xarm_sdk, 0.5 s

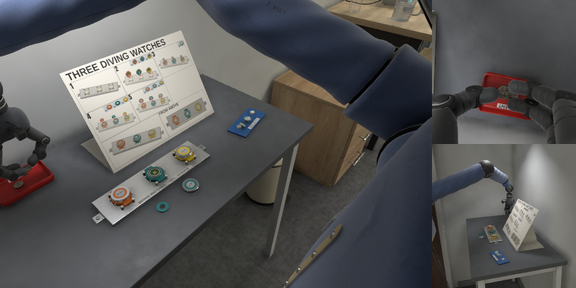R 846 206 954, -2 0 -100, -15 99 0, 13, tips 0 -19 158, 15 16 160, -15 17 160. Base. Camera 109 281 1511, 51 -56 -65, -74 -68 0
arm.set_servo_cartesian([846.3, 205.7, 953.9, -180.0, -0.9, -171.4])
arm.set_gripper_position(73)
arm.move_thumb(0.0, -19.2, 158.5)
arm.move_index(15.2, 16.0, 159.6)
arm.move_middle(-15.2, 16.6, 159.8)
base.move(0.0, 0.0, 0.0)

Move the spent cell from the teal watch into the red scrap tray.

arm.set_servo_cartesian([903.7, 226.3, 929.9, -180.2, 0.0, -169.3])
arm.set_gripper_position(0)
arm.move_thumb(0.0, -15.4, 156.6)
arm.move_index(15.2, 12.3, 157.8)
arm.move_middle(-15.2, 12.0, 157.8)
base.move(0.1, 0.0, 0.0)
